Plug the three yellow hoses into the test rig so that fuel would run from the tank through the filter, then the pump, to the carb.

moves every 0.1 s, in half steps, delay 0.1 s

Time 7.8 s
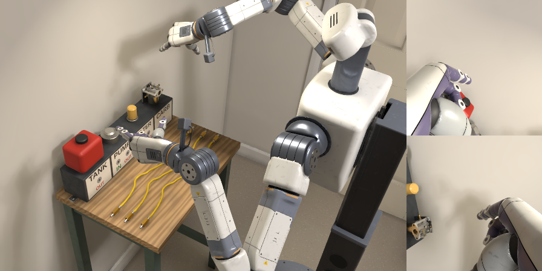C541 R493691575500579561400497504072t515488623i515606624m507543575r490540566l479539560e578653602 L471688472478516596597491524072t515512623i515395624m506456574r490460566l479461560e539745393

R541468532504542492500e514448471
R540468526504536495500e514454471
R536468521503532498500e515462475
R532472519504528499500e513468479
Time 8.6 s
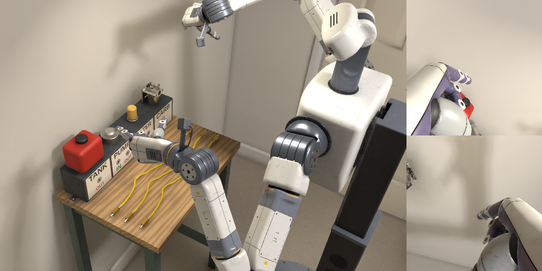C541 R509679584531576558412500547072t515488623i515606624m507543575r490540566l479539560e584636592 L471688472478516596597492524072t515512623i515395624m506456574r490460566l479461560e539745393

R505496504
hold
hold
R500502500t500505501i500495501 L495500503482504502500t500495501i500505501
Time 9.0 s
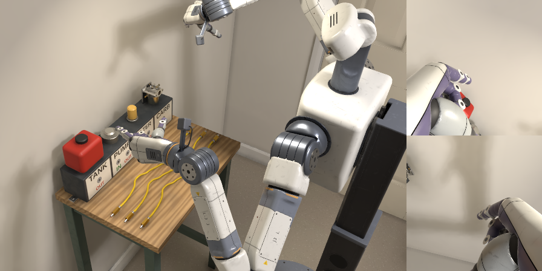C541 R510678585533575557413500549072t515488623i515606624m507543575r490540566l479539560e584635591 L471688472478516596597492524072t515512623i515395624m506456574r490460566l479461560e539745393

R498504501t500512501i500489501 L490498509463510506500t500488501i500511501
R496508501t500513501i500486501 L484496516452512508500t500487501i500514501
R496512501t500511498i500486494 L479498519448512509500t500489498i500513494
R495512503t500510492i500487486 L477498523443514509500t500490492i500513486
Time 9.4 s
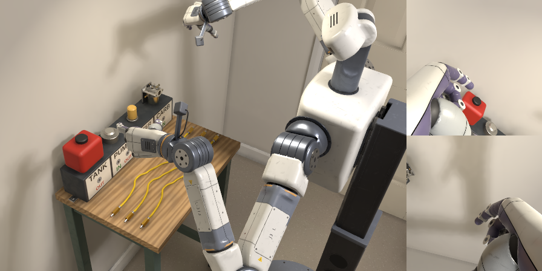C541 R509680585533575557413500549052t515500624i516592625m507543575r490540566l479539560e584635592 L468689474483540590598501518053t515500624i516408625m506456574r490460566l479461560e532735388

R496512505t500513484i500488483 L477496523443514509500t500487484i500512483
R495512503t501511485i501490489 L479496522443514509500t501489485i501510489
R495512503t501512490i501490496 L479496522445514511500t501488490i501510496
R495510503t501511496i501490499 L477496523445514511500t501489496i501510499
